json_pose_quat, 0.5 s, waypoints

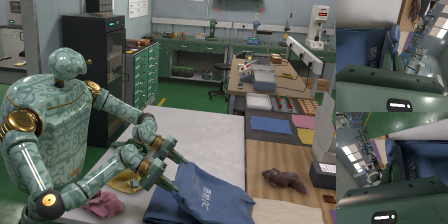R 649 -132 947, 85 9 -51, -51 -4 -86, 6. L 625 79 945, 85 8 -52, 52 6 85, 7. Base. Camera 900 -1105 1599, -27 90 -34, 95 30 5
{"right": {"position": [0.649, -0.132, 0.947], "rotation": [0.369, -0.643, 0.586, -0.329], "gripper": 0.006}, "left": {"position": [0.625, 0.079, 0.945], "rotation": [0.332, 0.584, 0.648, 0.359], "gripper": 0.007}, "base": [0.000, 0.000, 0.000]}

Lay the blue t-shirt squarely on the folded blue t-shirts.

{"right": {"position": [0.607, -0.137, 0.904], "rotation": [0.323, -0.667, 0.606, -0.289], "gripper": 0.004}, "left": {"position": [0.583, 0.075, 0.903], "rotation": [0.293, 0.604, 0.671, 0.315], "gripper": 0.005}}
